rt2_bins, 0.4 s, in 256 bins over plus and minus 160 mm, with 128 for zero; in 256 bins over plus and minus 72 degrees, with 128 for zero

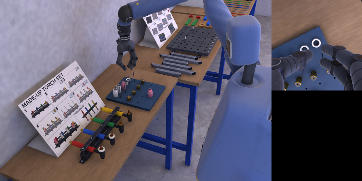R 785 -284 102, -1 0 -100, -42 -91 0, 13, tips 0 -19 177, 15 17 178, -15 17 178. Base. Camera -79 963 998, 45 -68 -58, -86 -52 -5

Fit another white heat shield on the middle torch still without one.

0 128 128 107 128 128 128 233 128 128 128 128 128 128 128 128 128 128 128 128
